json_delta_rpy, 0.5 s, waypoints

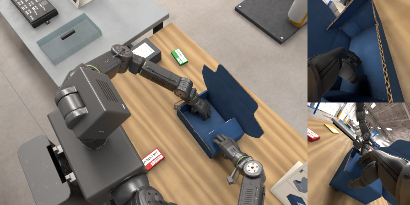R 447 -125 906, 1 38 -93, 2 93 38, 56, tips 13 5 105, 18 73 106, 3 74 105, -10 75 102, -23 77 91. L 490 63 815, 0 0 -100, -53 85 0, 34, tips 13 -15 104, 18 -62 105, 3 -63 105, -10 -63 102, -23 -65 92. Base. Camera 84 -303 2034, 19 40 -90, 86 -51 -4

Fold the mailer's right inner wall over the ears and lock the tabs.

{"right": {"position": {"x": 1.1, "y": 3.6, "z": -13.6}, "rotation": {"roll": -0.9, "pitch": 0.4, "yaw": 0.8}, "grip": 0.72, "thumb": {"thumb_x": 0.1, "thumb_y": -0.3, "thumb_z": 0.0}, "index": {"index_x": 0.1, "index_y": 1.7, "index_z": 0.1}, "middle": {"middle_x": 0.9, "middle_y": 0.3, "middle_z": 0.0}, "ring": {"ring_x": 0.0, "ring_y": -0.2, "ring_z": 0.0}}, "left": {"position": {"x": -1.3, "y": 1.5, "z": -14.2}, "rotation": {"roll": 0.4, "pitch": 0.4, "yaw": 0.1}, "grip": 0.44, "thumb": {"thumb_x": -1.0, "thumb_y": -3.5, "thumb_z": 0.7}, "index": {"index_x": 0.7, "index_y": -10.1, "index_z": 1.0}, "middle": {"middle_x": -0.2, "middle_y": 0.6, "middle_z": 0.9}, "ring": {"ring_x": 0.0, "ring_y": -0.3, "ring_z": 0.2}, "little": {"little_x": 0.1, "little_y": 0.1, "little_z": 0.0}}, "base": {"forward": 0.1, "left": 0.0, "turn_left": 0.0}}
